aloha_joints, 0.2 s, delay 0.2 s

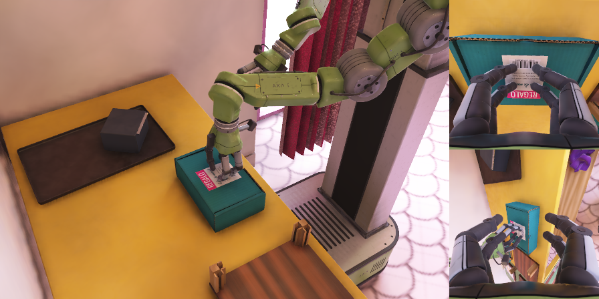R joints -40 -55 29 119 129 70 29, 354 -116 184, 71 0 -71, -71 0 -71, 69, tips 18 -43 146, 18 43 147, -18 43 147, -18 -42 146. L joints -24 7 25 61 33 -108 -32, 505 13 84, 7 0 -100, 0 100 0, 24, tips 19 20 147, 18 -19 146, -18 -20 147, -18 20 147. Torso joints 800. Base. Camera 901 703 922, -36 -62 -69, -86 50 0
[-0.422, 0.127, 0.434, 1.056, 0.575, -1.885, -0.551, 0.19, 0.019, 0.020, 0.147, 0.018, -0.019, 0.146, -0.018, -0.020, 0.147, -0.018, 0.020, 0.147, -0.696, -0.966, 0.509, 2.076, 2.256, 1.220, 0.500, 0.55, 0.018, -0.043, 0.146, 0.018, 0.043, 0.147, -0.018, 0.043, 0.147, -0.018, -0.042, 0.146, 0.800, 0.000, 0.000, 0.000]

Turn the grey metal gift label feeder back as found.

[-0.421, 0.114, 0.446, 1.067, 0.584, -1.897, -0.545, 0.26, 0.018, 0.026, 0.147, 0.018, -0.027, 0.147, -0.018, -0.026, 0.147, -0.018, 0.026, 0.147, -0.636, -0.967, 0.521, 2.074, 2.309, 1.199, 0.413, 0.60, 0.018, -0.048, 0.146, 0.018, 0.048, 0.147, -0.018, 0.048, 0.147, -0.018, -0.048, 0.146, 0.800, 0.000, 0.000, 0.000]
